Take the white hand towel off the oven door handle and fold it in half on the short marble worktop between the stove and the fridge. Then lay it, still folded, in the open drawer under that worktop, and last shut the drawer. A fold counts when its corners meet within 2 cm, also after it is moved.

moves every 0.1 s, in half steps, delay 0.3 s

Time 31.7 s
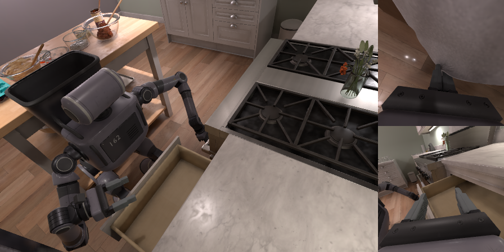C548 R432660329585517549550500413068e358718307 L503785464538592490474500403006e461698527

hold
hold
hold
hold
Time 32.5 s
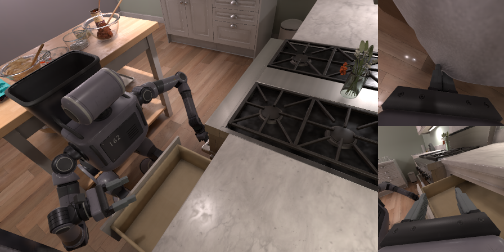C548 R432660329585517549550500413068e358718307 L503785464538592490474500403006e461698527

hold
hold
hold
hold
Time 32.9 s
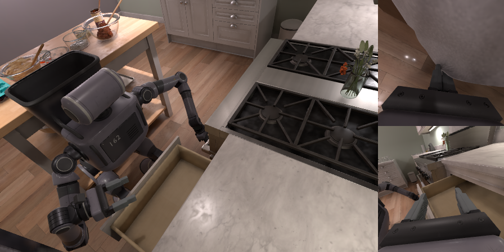C548 R432660329585517549550500413068e358718307 L503785464538592490474500403006e461698527

hold
hold
hold
hold
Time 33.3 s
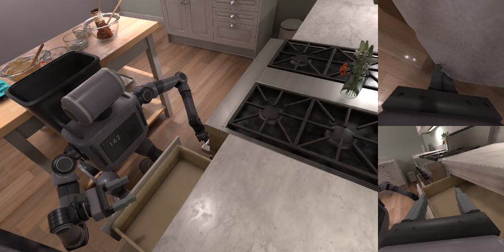C548 R432660329585517549550500413068e358718307 L503785464538592490474500403006e461698527

hold
hold
hold
hold
hold
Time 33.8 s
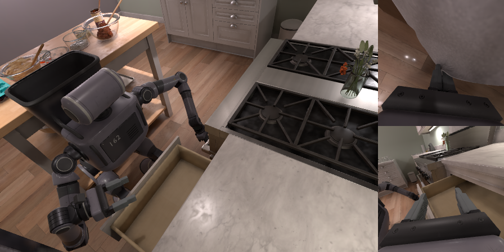C548 R432660329585517549550500413068e358718307 L503785464538592490474500403006e461698527

R500496500 L500498500
R500490500e500490500 L500490500e502490500
R500484500e500482500 L500482500e502480500
R500476500e500476502 L500476500e500474500
R500470500e500468500 L500470500e500470500
R500462500e500462500 L500462500e500462500
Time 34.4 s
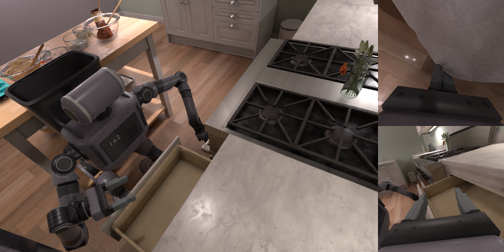C548 R432659329585517549550500413068e358717307 L503784464538592490474500403005e461697527

R500458500e500456498 L500456500e500458500
R500452500e503452496 L500450500e500454502
R500450500e503452496 L500452500e500454502
R500454500e502454498 L500454500e500454500
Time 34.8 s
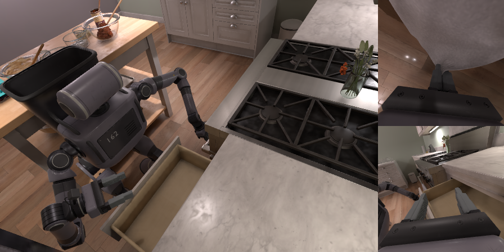C548 R432652329585517549550500413068e358710307 L503777464538592490474500403006e461691527

R500458500e500458500 L500458500e500458500
R500462500e500460500 L500460500e500460500
R500460500e500460500 L500460500e500460500
R500458500e500458500 L500458500e500458500
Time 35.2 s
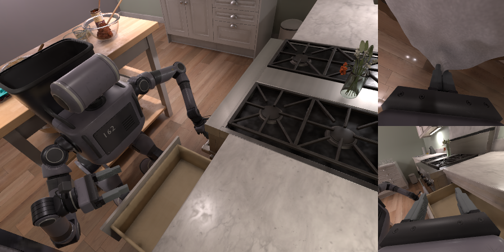C548 R432641329585517549550500413068e359700306 L503766464538592490474500403006e461681527

R500460500e500458500 L500460500e500458500
R500460500e500458500 L500460500e500460500
R500460500e500460500 L500460500e500460500
R500460500e500460500 L500462500e500460500
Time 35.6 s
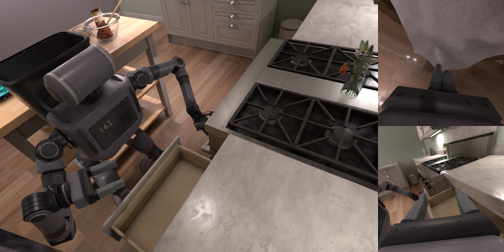C548 R432633329585517549550500413068e359691306 L503757464538592490474500403005e461672527

R500462500e500460500 L500462500e500460500
R500462500e500460500 L500462500e500462500
R500460500e500460500 L500460500e500462500
R500460500e500460500 L500460500e500460500
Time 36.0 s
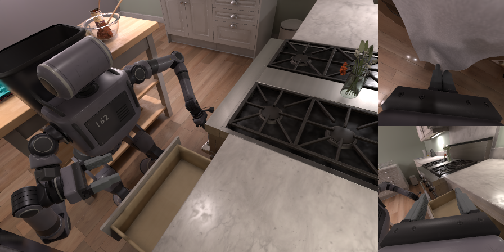C548 R432624329585517549550500413068e359683306 L503749464538592490474500403005e461663527

R500460500e500460500 L500460500e500460500
R500462500e500460500 L500460500e500460500
R500462500e500460500 L500460500e500460500
R500460500e500460500 L500462500e500460500
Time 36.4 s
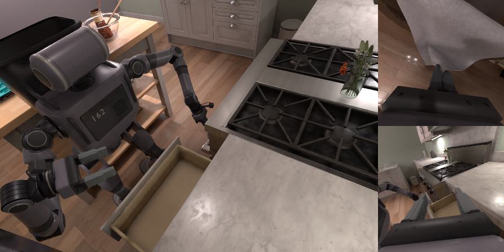C548 R432615329585517549550500413068e359674306 L503740464538592490474500403005e461655527

R500460500e500460500 L500462500e500460500
R500460500e500460500 L500462500e500462500
R500462500e500462502 L500462500e500462500
R500460500e502460500 L500458500e500458500
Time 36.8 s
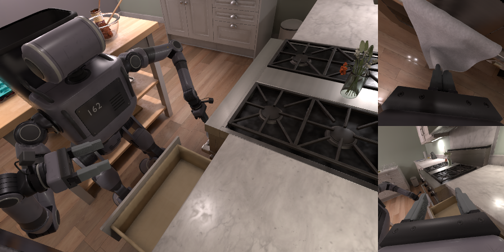C548 R432607329585517549550500413068e359666306 L503732464538592490474500403005e461646527

R500460502e502460500 L500458500e500460500
R500462500e500462500 L500462500e500462500
R500460500e500460500 L500462500e500462500
R500462500e500462502 L500462500e500462500
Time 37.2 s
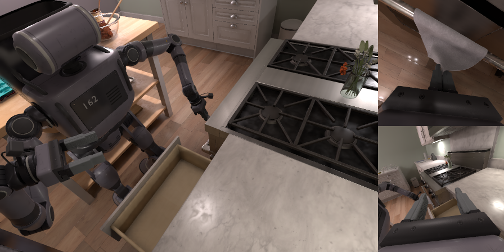C548 R432598329585517549550500413068e359657306 L503723464538592490474500403006e461638527

R500460500e500458500 L500458500e500460500
R500460500e500460500 L500460500e500460500
R500460500e500460500 L500462500e500460500
R500462500e500460502 L500462500e500460500
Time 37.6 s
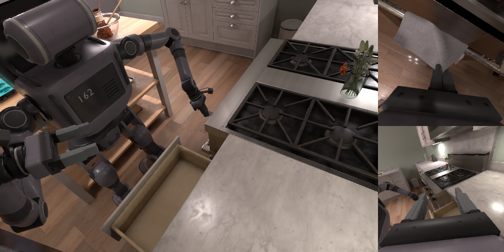C548 R432590329585517549550500413068e359649306 L503715464538592490474500403005e461629527

R500458500e500456500 L500456500e500456500
R498458500e500456500 L500456500e500458500
R498458500e500458500 L500458500e500458500
R500460500e500460500 L500462500e500460500
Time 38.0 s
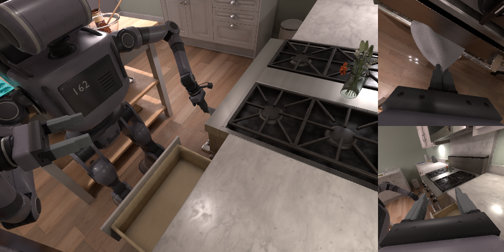C548 R432582329585517549550500413068e359640307 L503706464538592490474500403005e461621527

R500464500e498462502 L500466500e500464498
R500472500e495470505 L500472500e498468498
R500480500e497478504 L500480500e500476498
R500488500e500486502 L500486500e500486500
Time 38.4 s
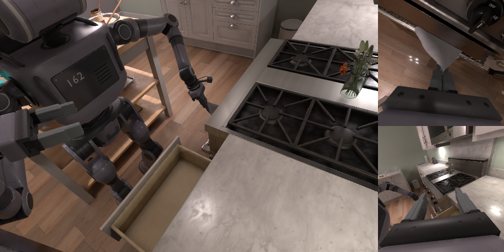C548 R432573329585517549550500413068e359631307 L503698464538592490474500403005e461612527

hold
hold
R500498500
hold
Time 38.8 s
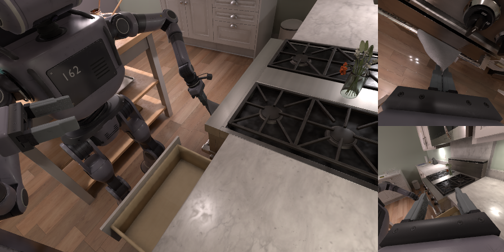C548 R432569329585517549550500413068e358627307 L503694464538592490474500403006e461607527

hold
hold
hold
hold
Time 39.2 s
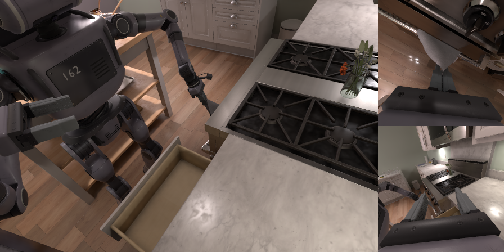C548 R432569329585517549550500413068e358626307 L503694464538592490474500403006e461607527

hold
hold
hold
hold
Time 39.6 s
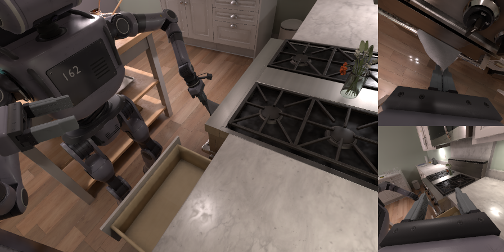C548 R432569329585517549550500413068e358626307 L503694464538592490474500403005e461606527

hold
hold
hold
hold
